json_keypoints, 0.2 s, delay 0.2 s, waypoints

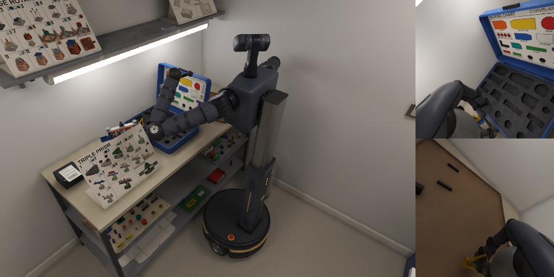R 493 -416 69, 7 -15 -99, 99 -7 8, 0, tips 14 38 125, 23 50 125, 7 54 125, -10 40 61, -21 40 54. L 438 202 389, -1 0 -100, -94 34 1, 21, tips 15 -29 125, 24 -65 125, 7 -65 125, -10 -41 66, -21 -39 60. Base. Camera -553 1118 1192, 47 -61 -64, -78 -63 2
{"right": {"points": [484.6, -398.0, 187.1, 482.6, -414.8, 67.9, 502.5, -416.2, 69.4], "thumb": [14.0, 37.5, 124.7], "index": [23.1, 49.6, 125.4], "middle": [6.5, 54.1, 125.2], "ring": [-9.6, 40.0, 61.0], "little": [-20.8, 39.8, 54.4]}, "left": {"points": [438.4, 201.4, 508.7, 418.3, 208.6, 388.9, 457.2, 194.5, 388.6], "thumb": [14.7, -28.9, 124.7], "index": [23.9, -65.2, 125.5], "middle": [6.8, -65.5, 125.0], "ring": [-9.8, -40.7, 65.7], "little": [-21.1, -39.3, 59.5]}, "base": [0.0, 0.0, 0.000]}

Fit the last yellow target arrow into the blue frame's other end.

{"right": {"points": [479.9, -391.8, 289.8, 493.9, -409.5, 171.5, 513.1, -413.0, 176.0], "thumb": [17.3, 53.8, 118.9], "index": [22.3, 47.3, 124.0], "middle": [6.1, 47.8, 122.4], "ring": [-9.6, 40.0, 58.4], "little": [-20.8, 39.7, 52.7]}, "left": {"points": [438.0, 201.0, 508.8, 417.4, 208.2, 388.9, 457.4, 193.9, 388.7], "thumb": [14.6, -28.4, 124.9], "index": [24.1, -65.6, 124.9], "middle": [6.8, -65.3, 124.9], "little": [-21.7, -39.4, 59.0]}, "base": [0.0, 0.0, -0.001]}
